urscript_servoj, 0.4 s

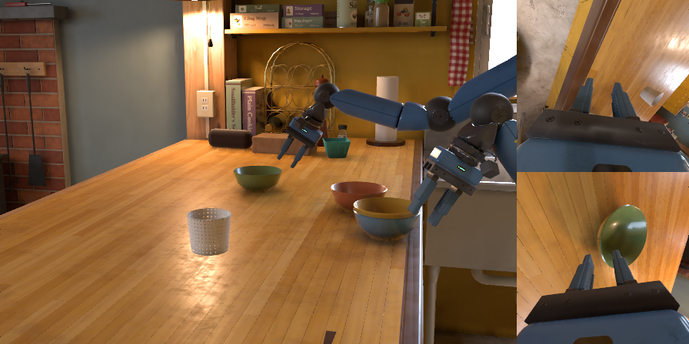R joints 4 51 53 2 -74 86, 817 -258 1028, 52 0 -86, 86 0 52, 36. L joints 19 -2 145 1 -111 -89, 425 327 1047, 50 15 -85, 81 28 52, 36. Torso joints 709. Camera 443 1503 1368, 25 -95 -21, -97 -25 -1
servoj([0.0675, 0.8958, 0.9308, 0.0356, -1.2833, 1.5032]) # right
rq_move(157) # right
servoj([0.3272, -0.0385, 2.5234, 0.0238, -1.9372, -1.5545]) # left
rq_move(157) # left
set_torso([0.709])

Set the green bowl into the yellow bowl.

servoj([0.0674, 0.9397, 0.7792, 0.0370, -1.1765, 1.4993]) # right
